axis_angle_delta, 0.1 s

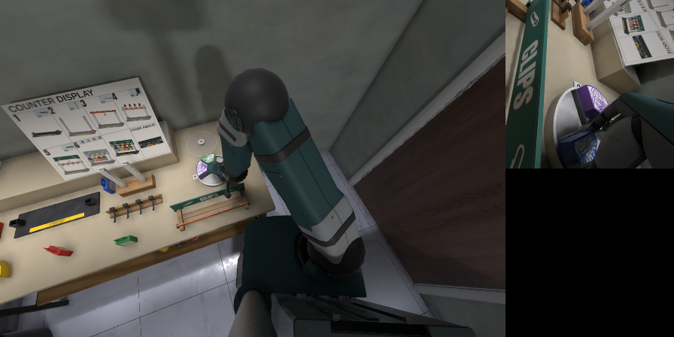R 382 330 40, 27 -10 -96, 39 92 1, 31, tips 15 15 124, 15 76 126, 6 45 63. Base. Head 2 62. Camera 4 176 804, 47 2 -88, 4 -100 0

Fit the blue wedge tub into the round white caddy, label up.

position: 0.0 0.0 0.3; gripper: 3.5; thumb: 0.0 -0.4 0.0; index: 0.0 0.4 0.0; middle: 0.0 -0.1 0.0
